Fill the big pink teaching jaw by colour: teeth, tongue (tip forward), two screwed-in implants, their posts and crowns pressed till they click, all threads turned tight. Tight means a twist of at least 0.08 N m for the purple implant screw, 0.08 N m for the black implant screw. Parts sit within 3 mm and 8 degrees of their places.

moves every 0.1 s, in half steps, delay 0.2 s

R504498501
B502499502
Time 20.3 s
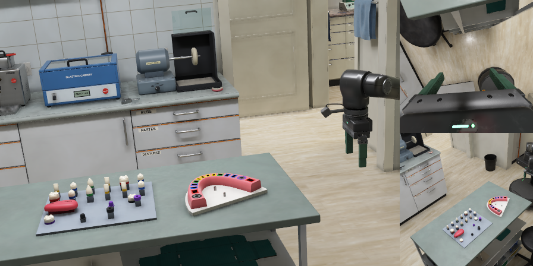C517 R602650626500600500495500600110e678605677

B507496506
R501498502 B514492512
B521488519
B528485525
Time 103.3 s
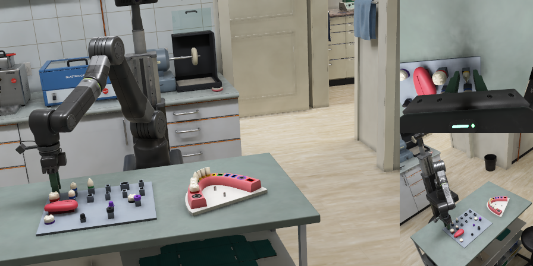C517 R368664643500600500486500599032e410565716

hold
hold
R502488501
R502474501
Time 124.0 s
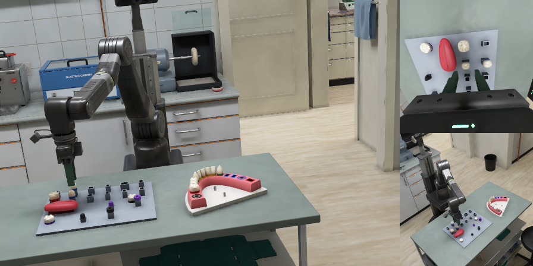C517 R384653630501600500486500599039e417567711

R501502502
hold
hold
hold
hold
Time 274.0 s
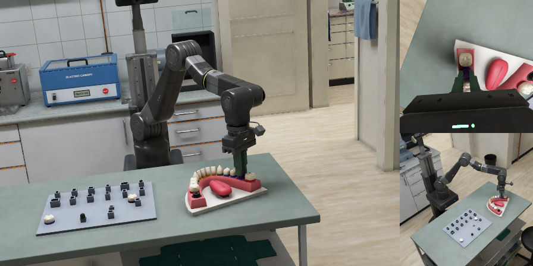C517 R516658635500600499434500425013e476575716

hold
hold
R496498501
R496494501
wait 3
R498498501
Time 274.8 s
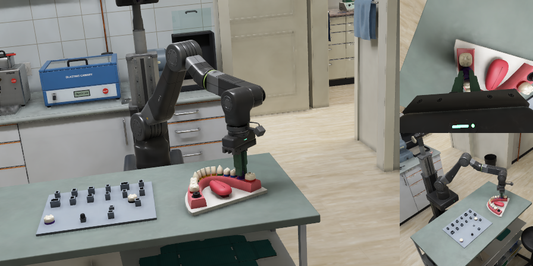C517 R516658635500600499434500425013e476575716

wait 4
R498498501
hold
hold
R498498501500500500510
R498498501500500500509
hold
hold
R499494502
R498478501
R495464503
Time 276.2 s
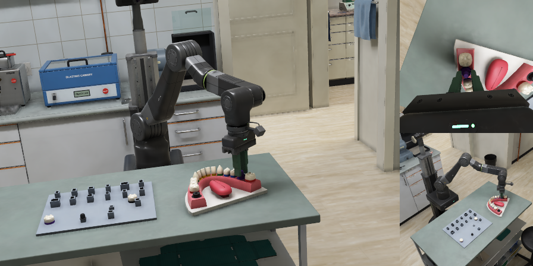C517 R516658635500600500434500425022e476575716

R492460500500502500500
R482466497500504500507
R460480488500508500500
R434494482500510500500
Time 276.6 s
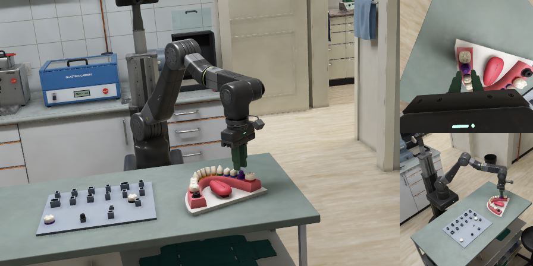C517 R515651635500600500433500426022e474573717

R414500474500512500500
R402498471500514500500
R399498469500514500500
R399500469500514500500
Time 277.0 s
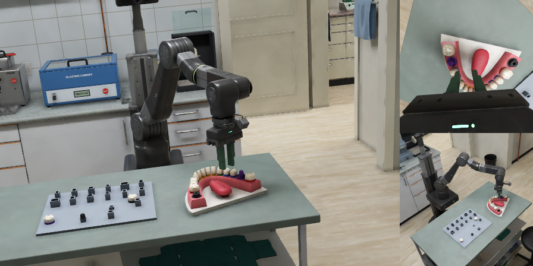C517 R500650630500600500427500432029e466571714

R400502470500514500500
R400500470500514500500
R399500469499514502500
R399500469499514502500
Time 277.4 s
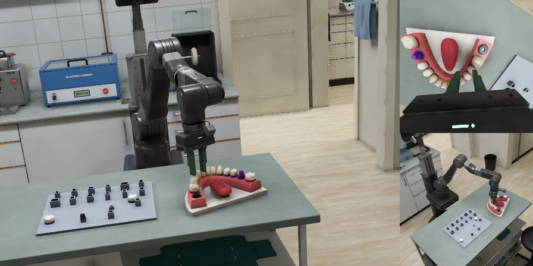C517 R478650623500600500420500440029e457571710

R400500470500514500500
R400500470500516500500
R400500470500514500500
R400500472500514500500
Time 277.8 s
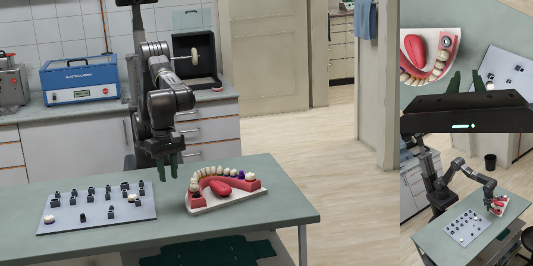C517 R456651616500600500414500449029e448573705

R400500470499514502500
R400500470499514502500
R400502470500514500500
R400500470498514499500
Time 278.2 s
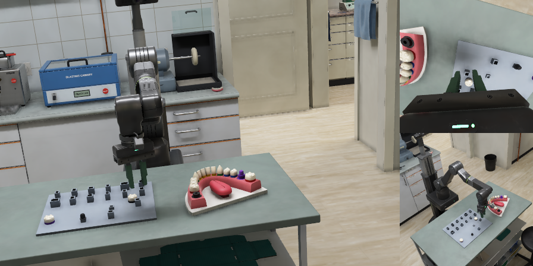C517 R434651608500600500409500459029e438577699

R402502471498514499500
R406506472499514502500
R418518475499514502500
R433528480500514500500
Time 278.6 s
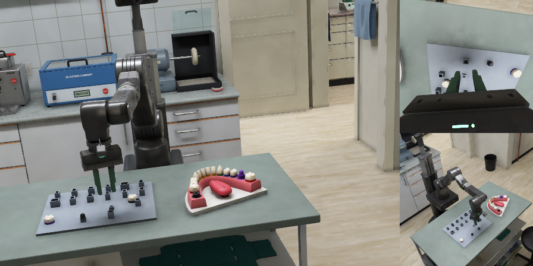C517 R412652601501600500405501469029e428586691

R456532487500512500500
R475532492500508500500
R490524499
R498516501
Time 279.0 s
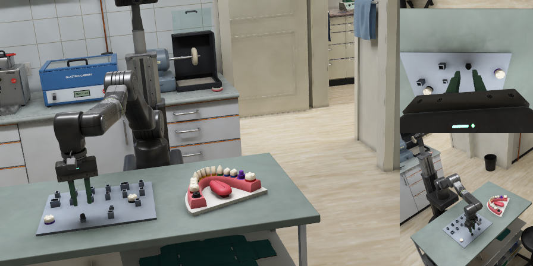C517 R399658597501600500402501478029e422593686

hold
R501502502
hold
hold
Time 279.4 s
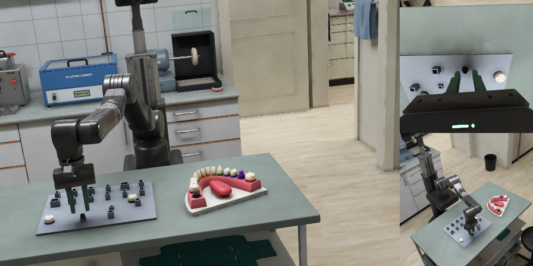C517 R398661597501600500402501479029e422593686

hold
hold
hold
R506498502
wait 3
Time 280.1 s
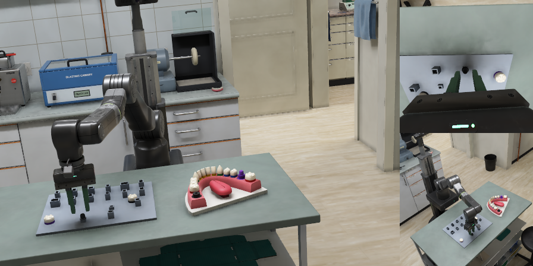C517 R398662597501600500402501479029e422593686

R501504502
R503510503
R503516503
R501518502
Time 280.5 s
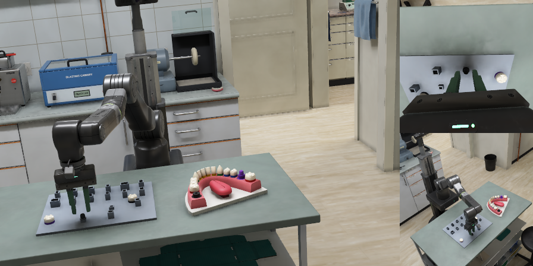C517 R398663597500600500402501479029e422593686

R499516502
R499510502
hold
hold
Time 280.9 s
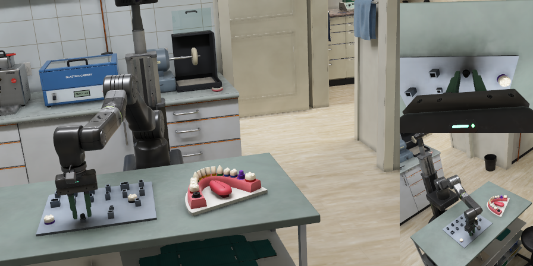C517 R398666597501600500402501479029e422594685

R501498502499502502471
hold
R501498502500500500500
R501498502
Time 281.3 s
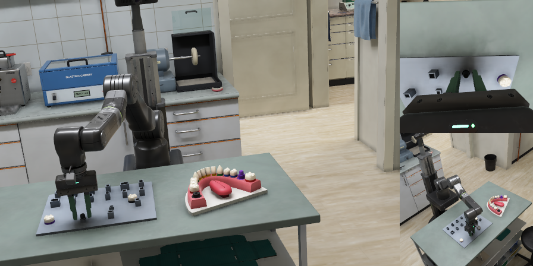C517 R398667597500600500402500480029e423594686

hold
hold
R501496502
R501480502
R504460501
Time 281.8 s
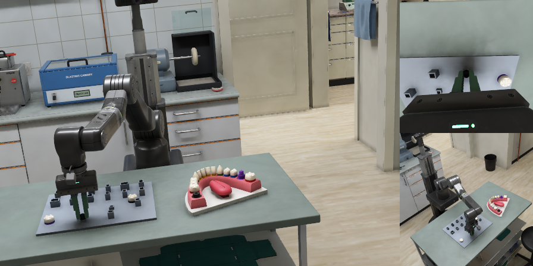C517 R398666597500600500402500479012e422594686

R518438503
R538426507
R567434512
R592454513
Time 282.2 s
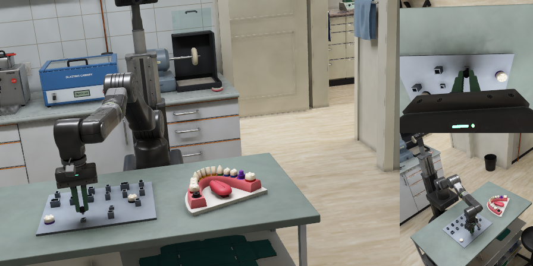C517 R401657597500600500402500480013e425591687

R607474513
R610490516
R610498516
R610498516
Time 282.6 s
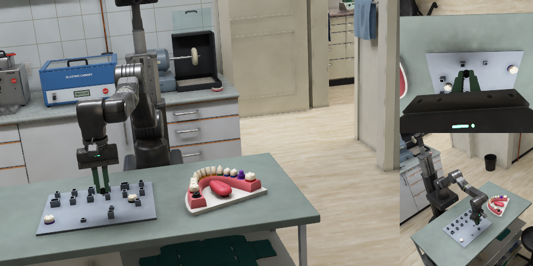C517 R421648600500600500402500479013e435584692

R611498515
R612496515
R610496516
R608496516
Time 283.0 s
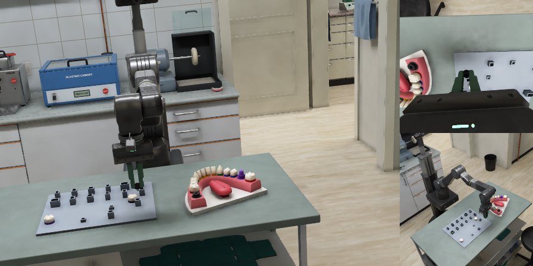C517 R446648603500600500402500480013e447582696

R604498515
R598498515
R582498512
R564502511
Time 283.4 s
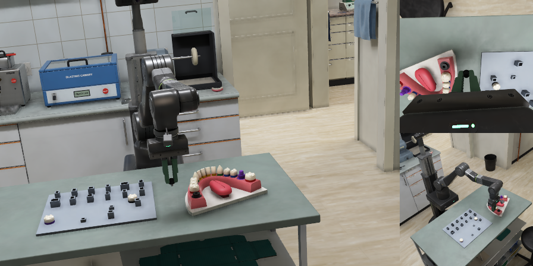C517 R470648606500600500402500479013e458583698

R534516506
R510530503
R499532502
R498522501
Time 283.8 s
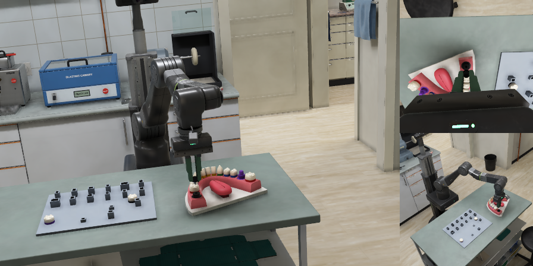C517 R481650607500600500402500479013e462585698

R498510501
hold
hold
hold
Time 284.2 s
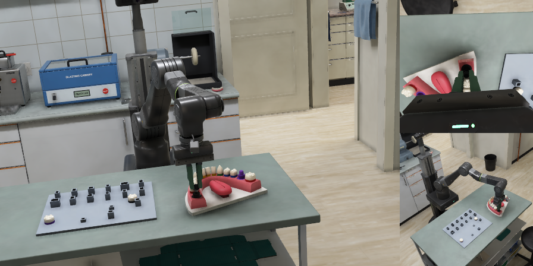C517 R481655607500600500402500479013e462585697

hold
R497498503
hold
hold
R498498501
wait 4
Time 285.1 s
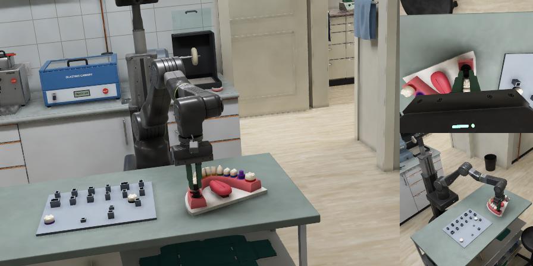C517 R481655607500600500402500479013e462585697

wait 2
R499500502
R500504500
R500508500
R499508502
R499506504
R499504502
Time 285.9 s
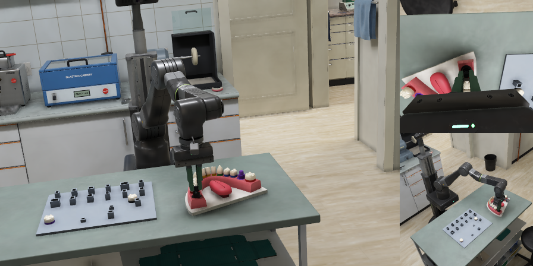C517 R481656607500600500402500479013e462586697

R498502501
hold
hold
hold
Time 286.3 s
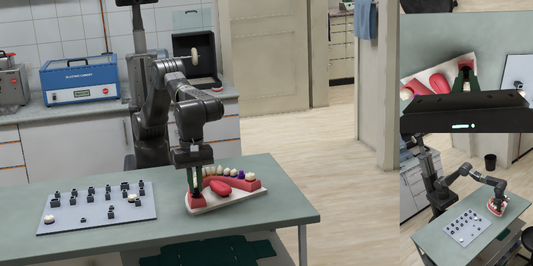C517 R481657607500600500402500479013e462586697

R499500502
R499504502
R499506502
R499510502
R499514502
R499518502
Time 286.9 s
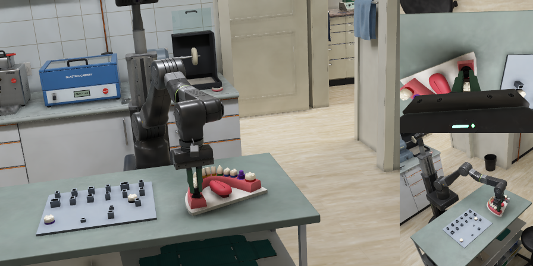C517 R481658607500600500402500479013e462586697

R499520502
R498524501
R498528501
R499530502
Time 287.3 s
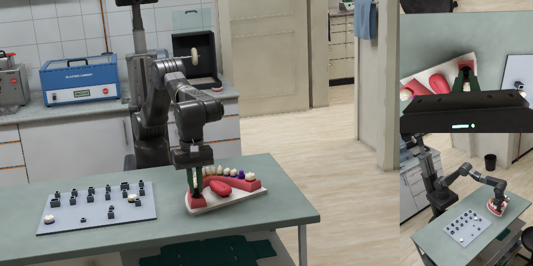C517 R481658607500600500402500479013e462586697

R499534502
R499536502
R499540502
R501502498500500500500
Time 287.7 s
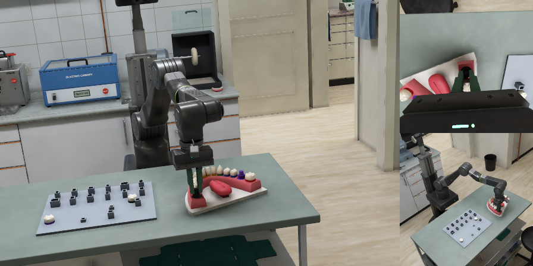C517 R481658607500600499402500479013e462586697

R500502500502500501500
hold
hold
hold
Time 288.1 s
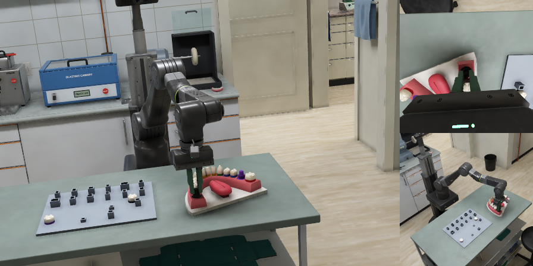C517 R481658607500600500402500479013e462586697

hold
R498500501
R498498501
R498496501
R499494502
hold
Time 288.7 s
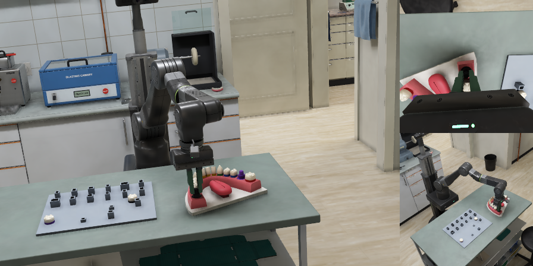C517 R481658607500600500402500479013e462586697

hold
R499498502
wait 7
R499498502500500500510
R499498502500500500509
hold
hold
